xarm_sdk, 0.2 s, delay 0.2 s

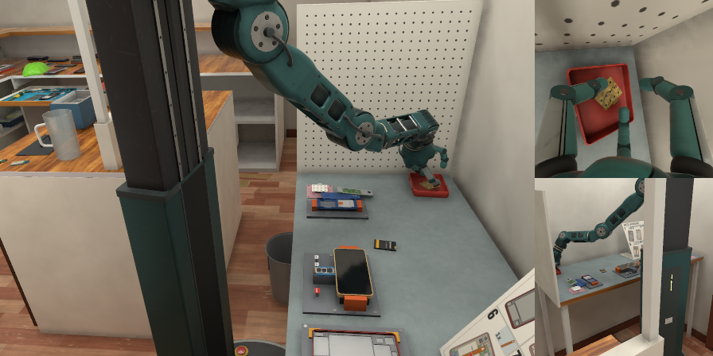R 475 510 50, 53 39 -75, 81 -49 32, 54, tips 0 -36 153, 30 17 152, -31 18 152. Base. Camera 316 -682 629, -27 84 -47, 96 28 -4
arm.set_servo_cartesian([475.2, 510.2, 49.6, 157.2, -35.4, 72.5])
arm.set_gripper_position(311)
arm.move_thumb(0.0, -35.8, 152.7)
arm.move_index(29.8, 17.2, 152.4)
arm.move_middle(-31.0, 17.9, 152.2)
base.move(0.0, 0.0, 0.0)

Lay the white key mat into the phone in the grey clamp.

arm.set_servo_cartesian([427.2, 494.3, 65.9, 157.7, -34.8, 68.5])
arm.set_gripper_position(313)
arm.move_thumb(0.0, -36.0, 151.9)
arm.move_index(30.2, 17.2, 152.5)
arm.move_middle(-31.3, 18.2, 152.2)
